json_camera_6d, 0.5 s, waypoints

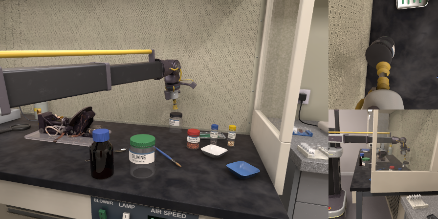R 51 -5 1007, 11 91 39, 18 37 -91, 40. Camera 337, 3 -97 -22
{"arm": {"position": [0.051, -0.005, 1.007], "rotation": [0.978, -0.170, 0.121, 0.176, 0.369, -0.913], "gripper": 0.040}}

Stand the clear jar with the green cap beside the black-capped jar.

{"arm": {"position": [-0.004, -0.008, 0.814], "rotation": [0.882, -0.465, -0.071, 0.252, 0.594, -0.764], "gripper": 0.040}}
